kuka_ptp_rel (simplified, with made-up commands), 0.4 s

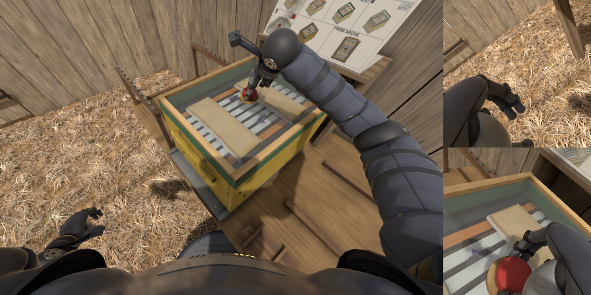R joints 70 28 -55 104 41 -99 81, 600 -96 332, 10 24 -97, 94 -35 1, 41, tips 15 17 124, 24 73 125, 7 75 125, -10 42 56, -22 42 51. L joints 49 98 -127 131 -34 -60 145, 239 442 38, 18 -1 -98, -81 -57 -15, 34, tips 15 -22 124, 23 -72 125, 6 -71 125, -10 -40 66, -22 -39 59. Torso joints 530. Base. Head 0 54. Camera 122 0 663, 58 0 -81, 0 -100 0

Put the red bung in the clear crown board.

R: PTP_REL {A1 -0.07, A2 0.11, A3 0.04, A4 0.26, A5 0.02, A6 -0.08, A7 0.09}
R: GRIP(47.0)
R: SET_thumb({thumb_x -0.9, thumb_y -24.6, thumb_z 4.5})
R: SET_index({index_x 1.6, index_y 13.0, index_z 1.9})
R: SET_middle({middle_x 0.1, middle_y 14.4, middle_z 2.8})
L: PTP_REL {A1 -0.01, A2 0.04, A3 0.00, A4 0.05, A5 -0.02, A6 -0.02, A7 -0.01}
